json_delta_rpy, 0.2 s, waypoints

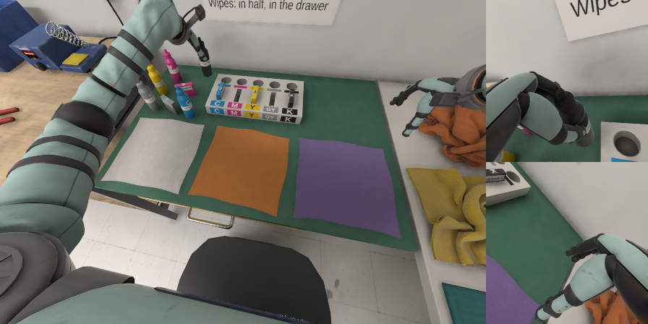R 519 -291 942, 0 0 -100, 100 0 0, 81, tips 13 -8 104, 18 86 105, 3 86 106. L 740 258 928, 23 -36 -91, -84 -54 0, 29, tips 12 -16 104, 18 -57 105, 4 -58 105. Base. Head 10 48. Camera 197 13 1240, 45 12 -89, 17 -98 -4

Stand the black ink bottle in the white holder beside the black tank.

{"right": {"position": {"x": 0.2, "y": -0.1, "z": -0.2}, "thumb": {"thumb_x": 0.1, "thumb_y": -0.1, "thumb_z": 0.3}, "index": {"index_x": -0.1, "index_y": 0.1, "index_z": 0.4}, "middle": {"middle_x": 0.1, "middle_y": 0.2, "middle_z": 0.0}}, "left": {"position": {"x": -3.4, "y": -37.7, "z": 2.2}, "rotation": {"roll": 0.0, "pitch": 0.1, "yaw": -1.0}, "grip": 0.17, "thumb": {"thumb_x": 2.4, "thumb_y": -19.7, "thumb_z": -4.8}, "index": {"index_x": -0.9, "index_y": 12.5, "index_z": -3.8}, "middle": {"middle_x": 0.3, "middle_y": 6.0, "middle_z": -2.2}}}
